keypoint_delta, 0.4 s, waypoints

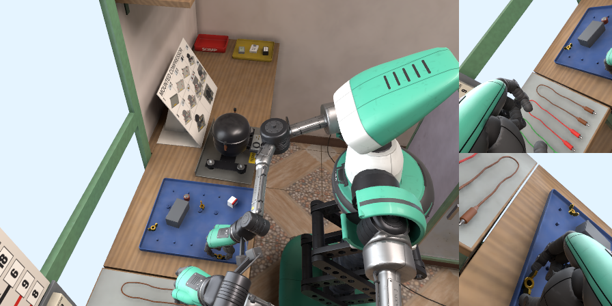R -31 1023 521, 1 100 0, -98 1 21, 20, tips 15 21 124, 16 70 125, 6 44 72, -10 40 63, -21 39 57. L -71 811 315, -1 100 0, 80 1 -60, 27, tips 16 -18 106, 17 -76 107, 6 -43 74, -10 -40 66, -21 -39 59. Base. Camera 1848, 0 73 69, 100 0 0

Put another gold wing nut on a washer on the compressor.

R504484509484501500516501500t501510498i500491498m500500495r500500496l501500497 L500500500t500500500i500501500m500500499r500500500l501500499 B500500500
